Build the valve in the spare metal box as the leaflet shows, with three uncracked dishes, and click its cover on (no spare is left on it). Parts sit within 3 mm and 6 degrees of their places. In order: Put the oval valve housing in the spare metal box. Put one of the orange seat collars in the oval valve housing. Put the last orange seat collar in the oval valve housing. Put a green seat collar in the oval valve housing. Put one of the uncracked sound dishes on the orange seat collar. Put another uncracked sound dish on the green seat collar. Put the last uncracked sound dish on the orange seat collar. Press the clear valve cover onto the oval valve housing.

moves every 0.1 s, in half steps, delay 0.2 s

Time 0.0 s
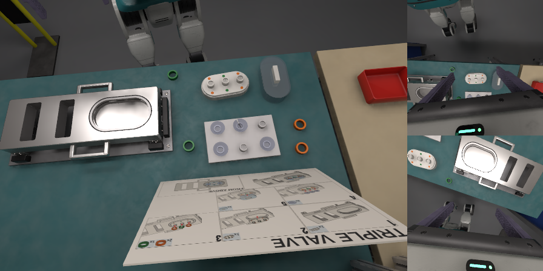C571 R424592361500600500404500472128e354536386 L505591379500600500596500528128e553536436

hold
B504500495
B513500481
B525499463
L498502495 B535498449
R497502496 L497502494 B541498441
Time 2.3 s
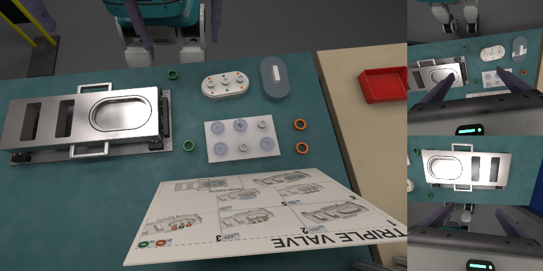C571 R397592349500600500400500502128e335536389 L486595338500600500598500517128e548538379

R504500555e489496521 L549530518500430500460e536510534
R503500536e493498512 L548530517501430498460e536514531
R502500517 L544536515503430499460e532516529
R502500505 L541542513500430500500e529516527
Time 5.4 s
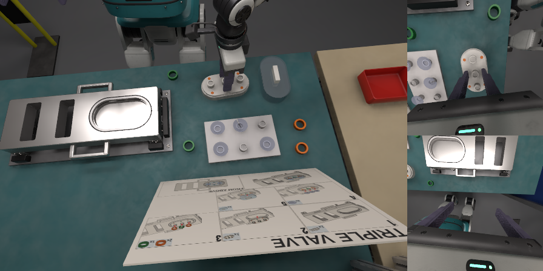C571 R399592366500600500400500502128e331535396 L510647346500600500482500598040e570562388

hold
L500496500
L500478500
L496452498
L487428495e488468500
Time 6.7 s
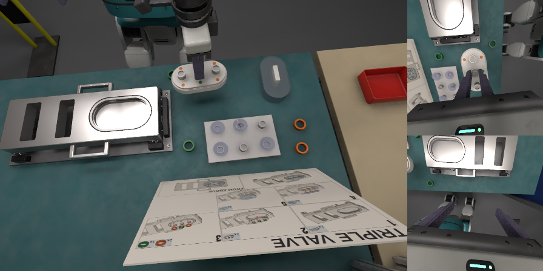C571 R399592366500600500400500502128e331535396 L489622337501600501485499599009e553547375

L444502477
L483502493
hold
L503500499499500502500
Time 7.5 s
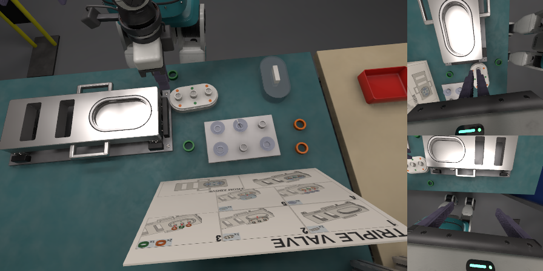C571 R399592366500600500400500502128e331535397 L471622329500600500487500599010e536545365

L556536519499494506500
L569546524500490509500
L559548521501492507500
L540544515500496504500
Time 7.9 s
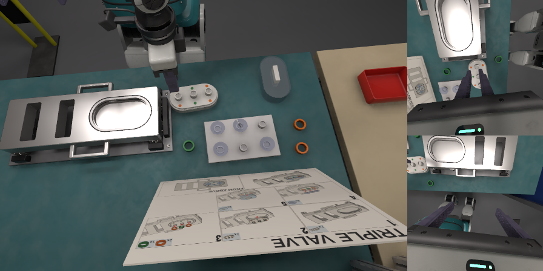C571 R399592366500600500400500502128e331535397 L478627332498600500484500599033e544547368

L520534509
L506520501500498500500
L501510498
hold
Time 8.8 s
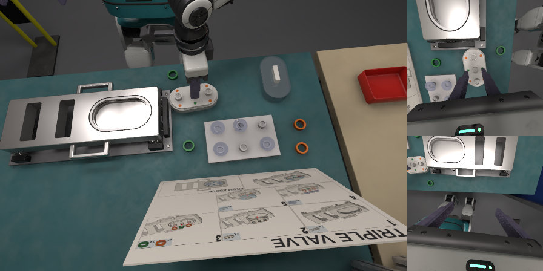C571 R399592366500600500400500502128e331535397 L487638335494600499480500598040e554554373

L497540501
L498530499
L500516500
hold
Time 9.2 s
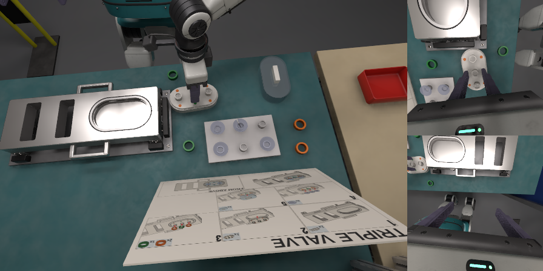C571 R399592366500600500400500502128e331535397 L487645335494600499480500598040e553555372

hold
L500500500500500500470
hold
hold
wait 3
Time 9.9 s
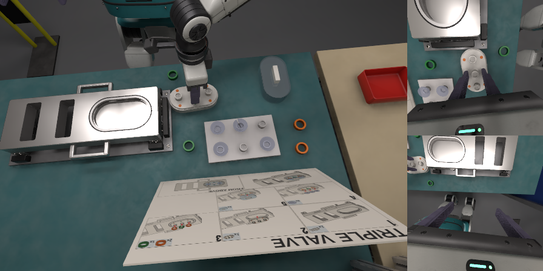C571 R399592366500600500400500502128e331535397 L487646335494600499480500598040e553556371

L500498500
L500482500
L500460500
L498434499
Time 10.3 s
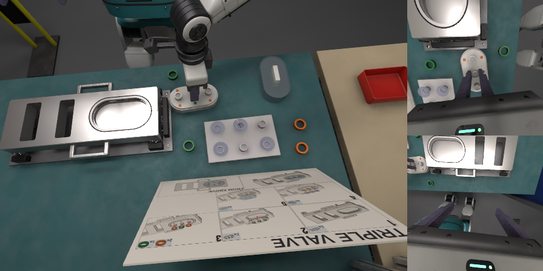C571 R399592366500600500400500502128e331535397 L487645335494600500480499598022e553556371

L495418497
L478420490501502498500
L455432482e454462484
L433456473499504497500e433466468
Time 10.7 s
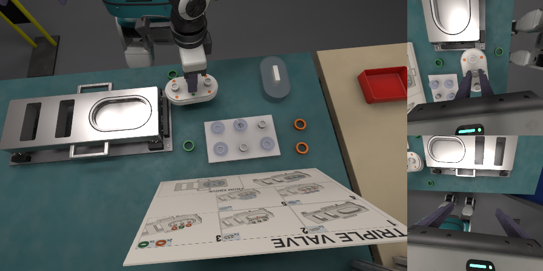C571 R399592366500600500400500502128e331535397 L486631335494600499480500598022e554552374

L418478467499506497500
L412492466499506497500
L411496463499506497500
L411498463499508497500
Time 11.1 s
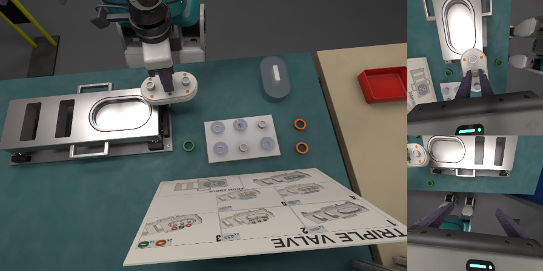C571 R399592366500600500400500502128e331535397 L470622329497600500483499599022e540545367

L413502464499508497500
L416504466498506499500
L421506466498506499500e411514483
L439512474e428514490
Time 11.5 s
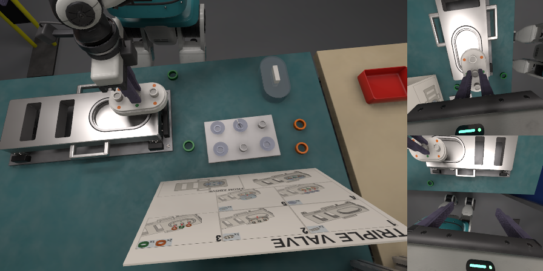C571 R399592366500600500400500502128e331535396 L451622321500600501489499599022e518547358

L459516482
L482516490
L496512495
hold
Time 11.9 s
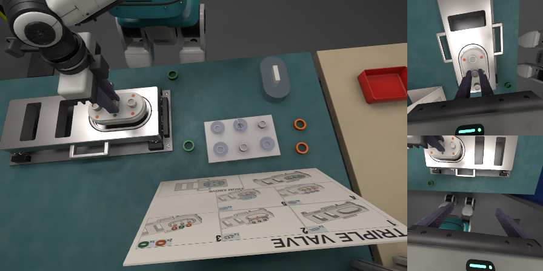C571 R399592366500600500400500502128e331536397 L439625316500600501491499600022e502551356

L500502500
hold
L502500501
hold
hold
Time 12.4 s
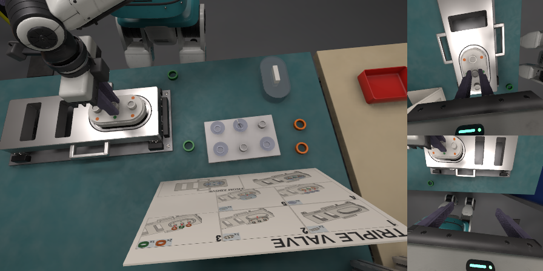C571 R399592366500600500400500502128e331536397 L438627316500600500491500600022e502552355

hold
L500502500
L502506501
L501514503
L500520500
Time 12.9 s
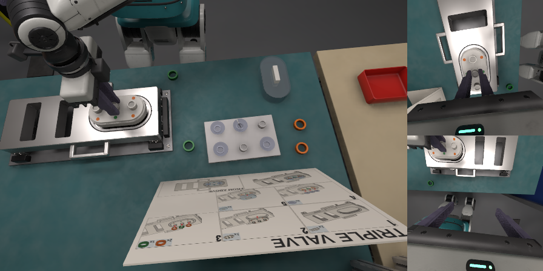C571 R399592366500600500400500502128e331536397 L439627316500600500491500600022e502552355

L500520500
L500516500
L500510500
L500508500500500500518
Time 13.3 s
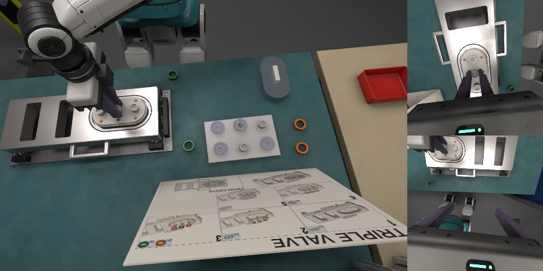C571 R399592366500600500400500502128e331536397 L439632316500600500491500600022e502553354

hold
hold
hold
hold
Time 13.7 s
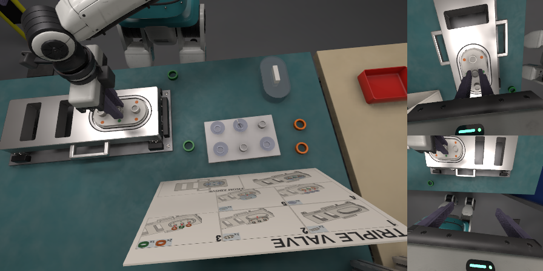C571 R399592366500600500400500502128e331536397 L439633316500600500491500600022e502554354

hold
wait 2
L500484500
L504468500500500500507
L528460499
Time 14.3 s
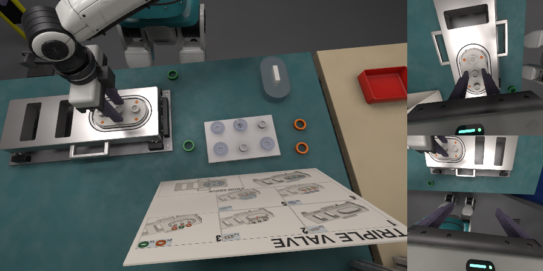C571 R399592366500600500400500502128e331536397 L439633316500600500491500600040e502554354

L557464499
L582480499
L598496499
L603508499e583494518
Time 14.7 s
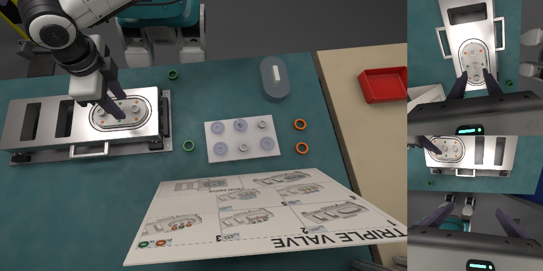C571 R399592366500600500400500502128e331536397 L445625316500600500491500600047e508550356

L601514498
L601514498
L603514499
L603516499
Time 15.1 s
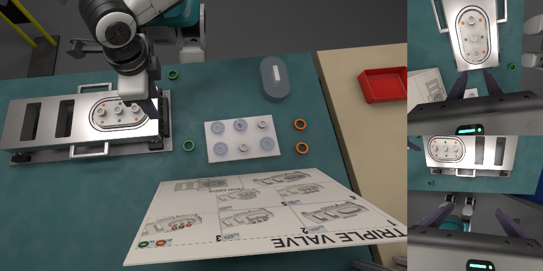C571 R399592366500600500400500502128e331536397 L467626315500600500491500600047e527549360

L601516498e565512531
L601516498e560510535
L603514499
L603514499
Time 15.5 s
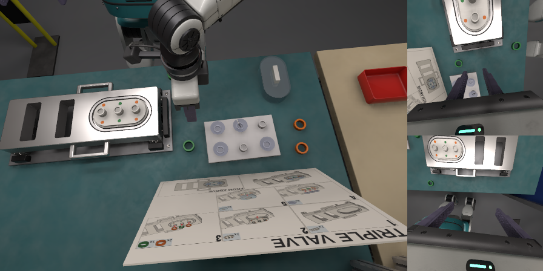C571 R399592366500600500400500502128e331535397 L490630315500600500491500600047e544552366

L601514498
L601516498
L601516498e540516535
L603516499e535514535
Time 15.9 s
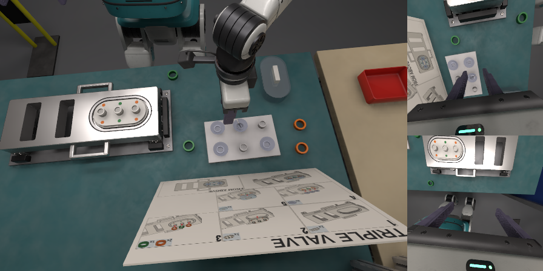C571 R399592366500600500400500502128e331536397 L513633315499600500491500600047e557557375

L601514498
L601514498
L601516498
L599518497
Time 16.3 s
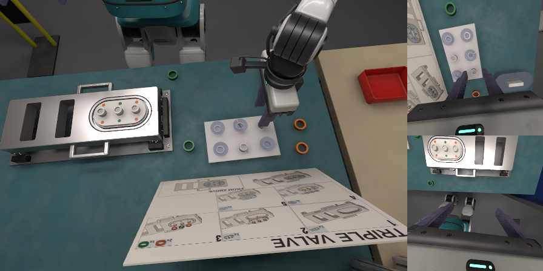C571 R399592366500600500400500502128e331535397 L535636314499600500491500600047e566561382

L592522498
L571524500
L546522500
L523518499e500500500
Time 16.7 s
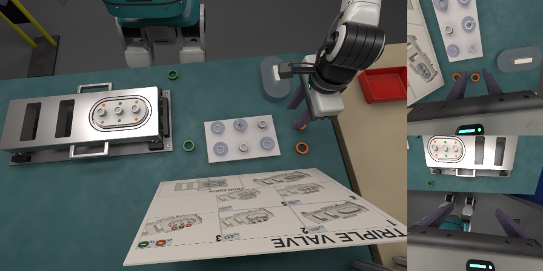C571 R399592366500600500400500502128e331535397 L557640314499600500491500600047e570566387

L507514499
hold
L498502499
hold
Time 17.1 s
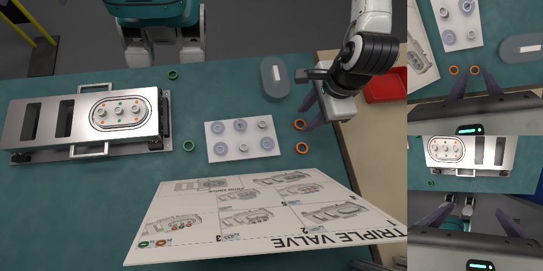C571 R399592366500600500400500502128e331536397 L564645314500600500491500600047e571567388

hold
hold
L500518500
L498536499
L498538499
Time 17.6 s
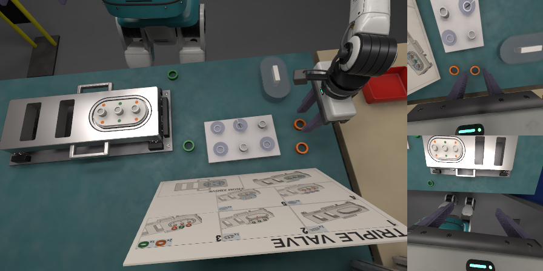C571 R399592366500600500400500502128e331536397 L563645313500600500491500600047e571567387

L500530500e503518499
L500516500e504516502
Le502506501
L500500500
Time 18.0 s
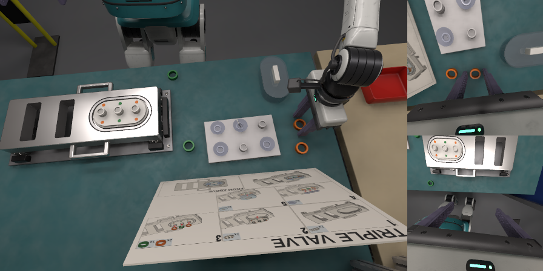C571 R399592366500600500400500502128e331535397 L563653313500600500491500600047e571570386

L500500500500500500478
hold
hold
hold
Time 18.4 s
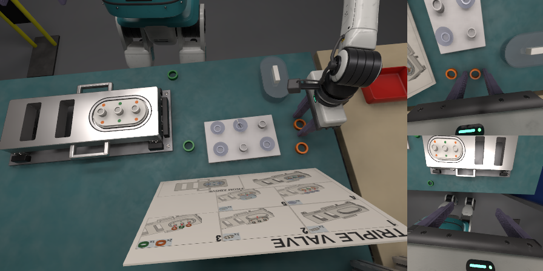C571 R399592366500600500400500502128e331535397 L563653313500600500491500600047e571571387

hold
hold
L500496500
L500480500
L493460501
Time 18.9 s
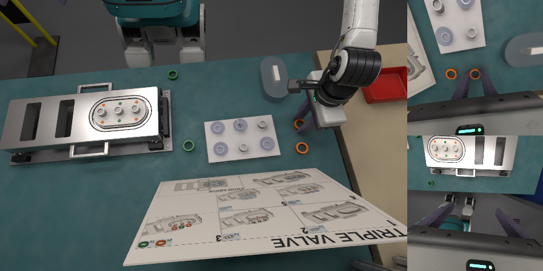C571 R399592366500600500400500502128e331535396 L563653313500600500491500600031e571571387

L465446501
L436444501
L415454501
L405468503
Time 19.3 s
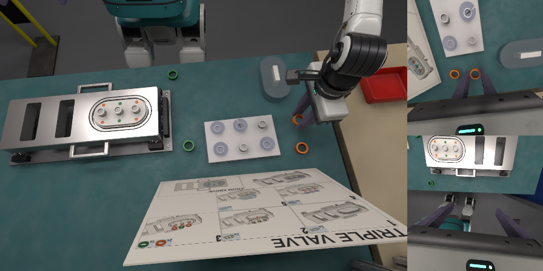C571 R399592366500600500400500502128e331535396 L558644313500600500491500600031e571569387

L401476503
L399478502e472474471
L398480503
L398480503
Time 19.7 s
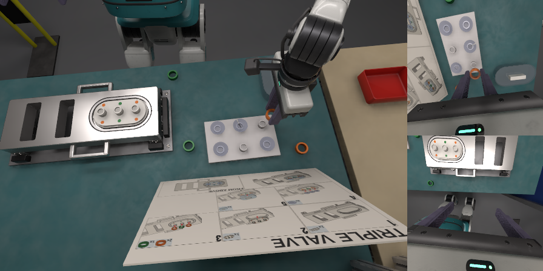C571 R399592366500600500400500502128e331535396 L537636314501600500491500600031e568565383

L398480503
L399480502
L399480502
L398480503e447476464
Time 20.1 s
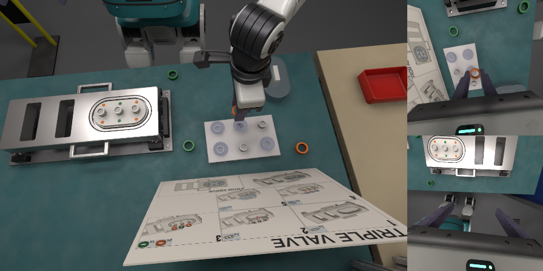C571 R399592366500600500400500502128e331535396 L514632315501600500491500600031e560559376

L398482503e441474466
L399480502
L399480502
L398480503
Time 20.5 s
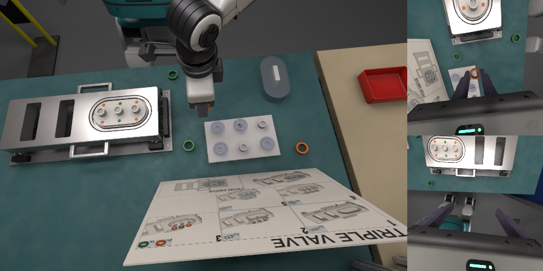C571 R399592366500600500400500502128e331536397 L491628316501600500491500600031e548554368

L399480502
L399482502
L401492503e420488479
L406502501
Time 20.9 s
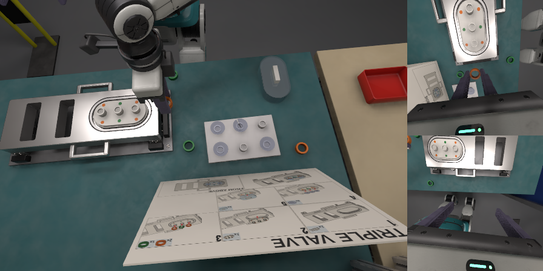C571 R399592366500600500400500502128e331535397 L469623316501600501491499600031e532551360

L431516501
L461526501
L484524500
L496516500
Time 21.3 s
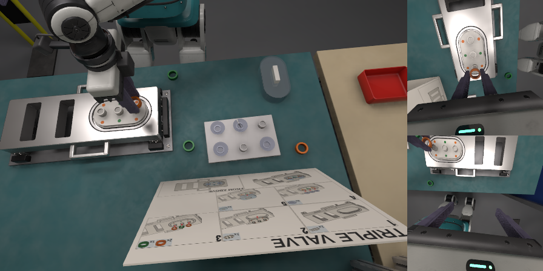C571 R399592366500600500400500502128e331535397 L451625317501600501491499600031e515551356

L500508500
hold
hold
hold
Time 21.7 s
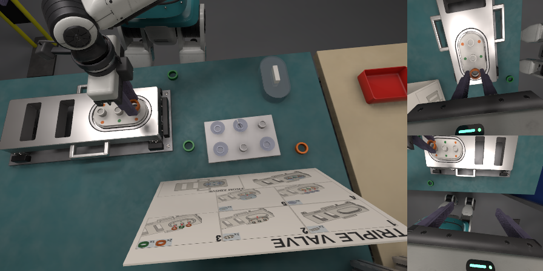C571 R399592366500600500400500502128e331535397 L450628317500600500491500600031e514552355

L500500500
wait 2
L500502500
L500506500
L500510500
L500512500
L499512502
L499514502
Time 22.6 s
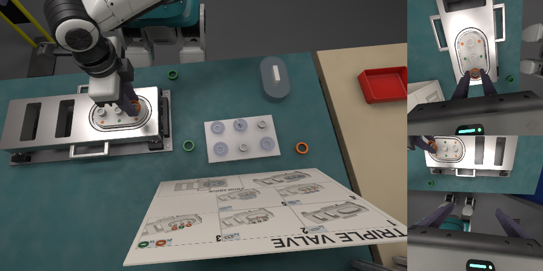C571 R399592366500600500400500502128e331535397 L450629317500600500491500600031e514553355

L500500500
L500500500501500498504
L498500499500500500500
hold
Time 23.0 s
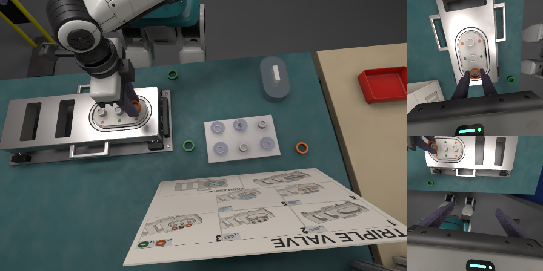C571 R399592366500600500400500502128e331535397 L450629317500600500491500600031e514553355

hold
hold
L500492500
L500488500501500498500
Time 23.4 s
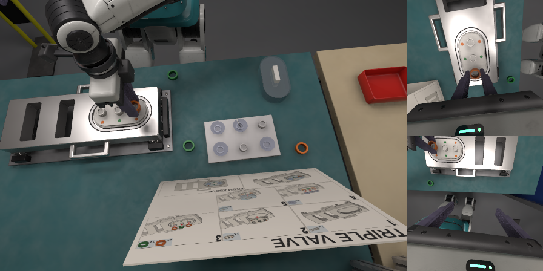C571 R399592366500600500400500502128e331535397 L450629317500600500491500600031e514553355

L499490502500500491500
L499496502500500484500
L500500500498500487500
L500500500
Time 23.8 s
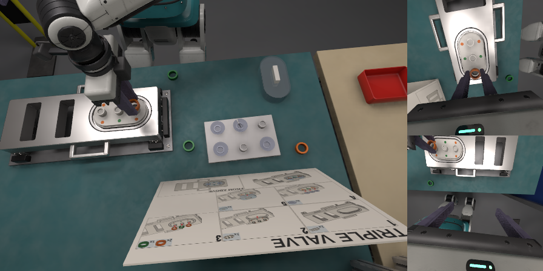C571 R399592366500600500400500502128e331535397 L450628317504600500491500600031e512552355

hold
hold
hold
hold
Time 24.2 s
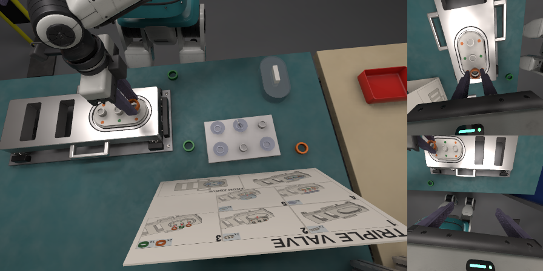C571 R399592366500600500400500502128e331535397 L450628317508600500491501600031e509552355

L500504500
L503506499
L503506499
L501504498
L500506500
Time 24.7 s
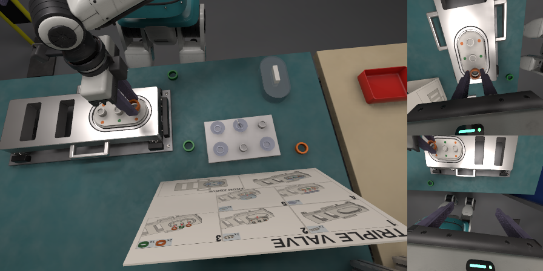C571 R399592366500600500400500502128e331535397 L450628317508600500491501600031e509552355

L500510500
L500512500
L500500500
hold
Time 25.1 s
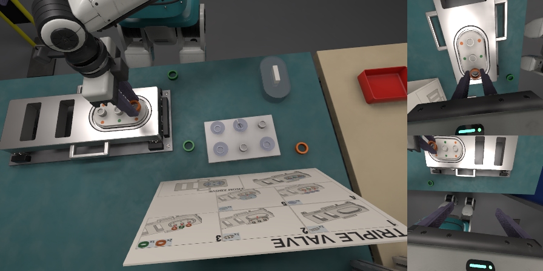C571 R399592366500600500400500502128e331535397 L450629317508600499491501600031e509552355

hold
hold
hold
hold
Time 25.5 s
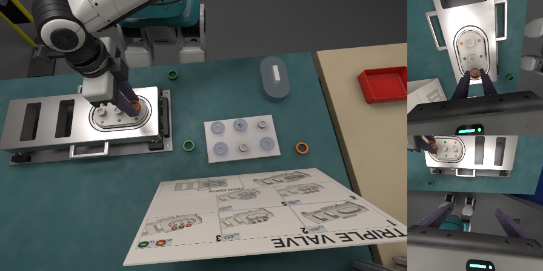C571 R399592366500600500400500502128e331535397 L450629317508600500491501600031e509553355

hold
L500500500502500501500
hold
L500502500
L500506500
L500508500
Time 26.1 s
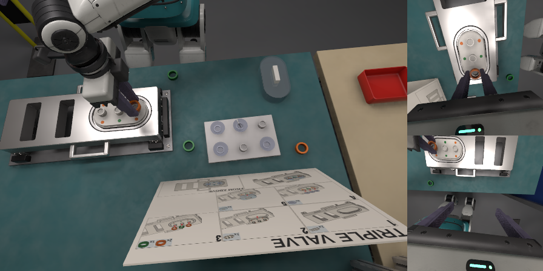C571 R399592366500600500400500502128e331535397 L450629317508600500491500600031e509553355

L500510500
L500512500
L500512500
L500512500501500498516
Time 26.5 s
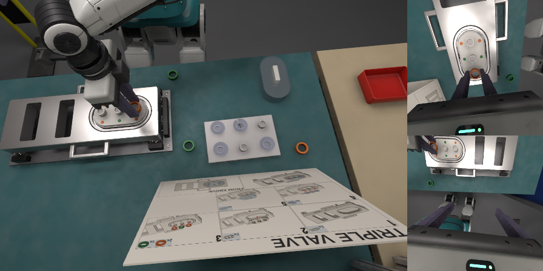C571 R399592366500600500400500502128e331535397 L450631317508600500491500600031e509553354

hold
hold
hold
hold
